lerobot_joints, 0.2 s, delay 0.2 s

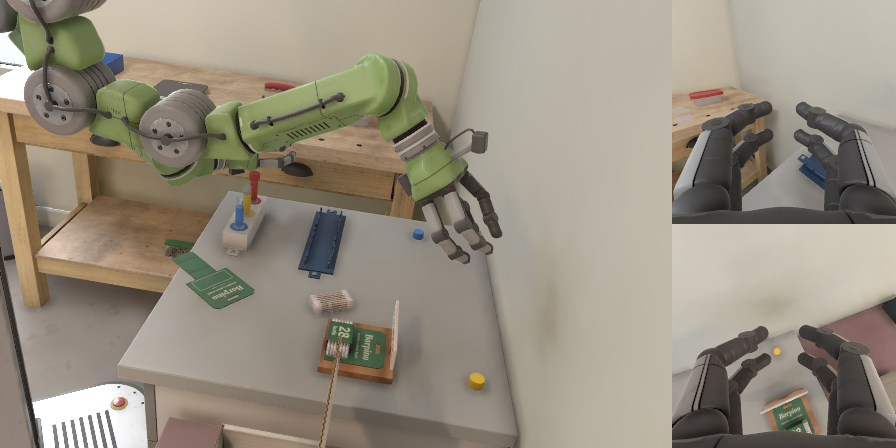R joints 38 2 69 47 141 88 -100, 550 -630 270, 40 -58 -71, -82 -57 0, 33, tips 18 -25 147, 18 25 147, -18 24 147, -18 -24 147. L joints -55 -34 79 28 60 77 -3, 519 -38 173, 99 16 0, 16 -99 0, 25, tips 18 20 146, 18 -21 146, -18 -20 146, -18 21 147. Torso joints 844. Base. Camera 9 -1138 679, 45 74 -50, 88 -46 11
{"right_j1.pos": 37.7, "right_j2.pos": 1.8, "right_j3.pos": 68.7, "right_j4.pos": 47.2, "right_j5.pos": 141.3, "right_j6.pos": 88.3, "right_j7.pos": -99.7, "right_grip.pos": 27, "right_thumb_x.pos": 18.2, "right_thumb_y.pos": -24.7, "right_thumb_z.pos": 146.6, "right_index_x.pos": 18.4, "right_index_y.pos": 24.7, "right_index_z.pos": 146.7, "right_middle_x.pos": -18.4, "right_middle_y.pos": 24.4, "right_middle_z.pos": 146.7, "right_ring_x.pos": -18.4, "right_ring_y.pos": -24.2, "right_ring_z.pos": 146.7, "left_j1.pos": -55.2, "left_j2.pos": -34.2, "left_j3.pos": 79.4, "left_j4.pos": 27.6, "left_j5.pos": 59.8, "left_j6.pos": 77.4, "left_j7.pos": -2.8, "left_grip.pos": 20, "left_thumb_x.pos": 18.4, "left_thumb_y.pos": 20.4, "left_thumb_z.pos": 146.2, "left_index_x.pos": 18.4, "left_index_y.pos": -21.1, "left_index_z.pos": 146.4, "left_middle_x.pos": -18.4, "left_middle_y.pos": -20.4, "left_middle_z.pos": 146.4, "left_ring_x.pos": -18.4, "left_ring_y.pos": 20.5, "left_ring_z.pos": 146.6, "t1.pos": 844.1, "forward.pos": 0.0, "left.pos": 0.0, "turn_left.pos": 0.0}

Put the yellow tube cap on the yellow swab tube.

{"right_j1.pos": 37.6, "right_j2.pos": 3.5, "right_j3.pos": 66.1, "right_j4.pos": 46.1, "right_j5.pos": 142.0, "right_j6.pos": 85.8, "right_j7.pos": -98.1, "right_grip.pos": 27, "right_thumb_x.pos": 18.2, "right_thumb_y.pos": -24.9, "right_thumb_z.pos": 146.6, "right_index_x.pos": 18.4, "right_index_y.pos": 25.0, "right_index_z.pos": 146.7, "right_middle_x.pos": -18.4, "right_middle_y.pos": 24.7, "right_middle_z.pos": 146.8, "right_ring_x.pos": -18.4, "right_ring_y.pos": -24.5, "right_ring_z.pos": 146.8, "left_j1.pos": -55.2, "left_j2.pos": -34.1, "left_j3.pos": 79.3, "left_j4.pos": 27.6, "left_j5.pos": 59.8, "left_j6.pos": 77.4, "left_j7.pos": -2.8, "left_grip.pos": 20, "left_thumb_x.pos": 18.4, "left_thumb_y.pos": 20.3, "left_thumb_z.pos": 146.3, "left_index_x.pos": 18.4, "left_index_y.pos": -21.2, "left_index_z.pos": 146.3, "left_middle_x.pos": -18.4, "left_middle_y.pos": -20.4, "left_middle_z.pos": 146.2, "left_ring_x.pos": -18.4, "left_ring_y.pos": 20.4, "left_ring_z.pos": 146.7, "t1.pos": 844.1, "forward.pos": 0.1, "left.pos": -0.2, "turn_left.pos": 0.0}
